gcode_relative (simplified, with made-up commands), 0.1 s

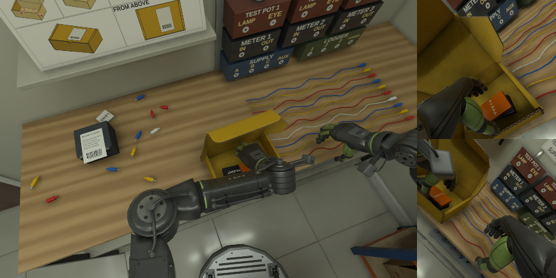R 522 -250 922, 0 -1 -100, 90 44 -1, 57, tips 15 10 124, 21 83 125, 4 83 125, -12 84 122, -28 86 109. L 521 -20 853, 0 0 -100, -96 -28 0, 78, tips 15 0 125, 21 -94 125, 4 -93 125, -12 -94 122, -28 -95 107. Base. Camera 300 139 1539, 43 -2 -90, -9 -100 -1

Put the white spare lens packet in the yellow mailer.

T1 G91 G1 X0.0 Y0.0 Z0.0 A0.0 B0.0 C0.0 S57.2
T2 G91 G1 X-8.3 Y-1.5 Z17.5 A0.0 B0.0 C0.0 S78.8
